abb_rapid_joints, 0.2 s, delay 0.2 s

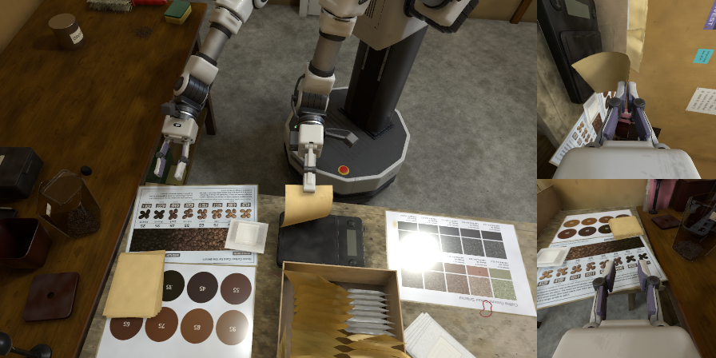R joints 98 -21 40 124 -24 50, 847 117 63, 72 62 -31, 65 -76 0, 36. L joints 128 -6 113 -124 -67 79, 643 380 123, 66 73 -19, 14 13 98, 1. Torso joints 490. Camera 964 653 787, -34 -43 -84, -79 62 0
T_ROB_R: MoveAbsJ [98.3,-21.1,39.5,124.2,-24.1,49.8], vmax, fine, tool0;
T_ROB_R: g_MoveTo 36.2;
T_ROB_L: MoveAbsJ [128.2,-5.7,112.8,-123.8,-67.5,78.7], vmax, fine, tool0;
T_ROB_L: g_MoveTo 1.5;
Set_torso [490.3];

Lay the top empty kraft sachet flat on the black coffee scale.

T_ROB_R: MoveAbsJ [98.3,-21.1,39.6,124.3,-24.1,49.7], vmax, fine, tool0;
T_ROB_L: MoveAbsJ [130.5,-6.2,114.0,-123.3,-66.9,78.0], vmax, fine, tool0;
T_ROB_L: g_MoveTo 0.0;
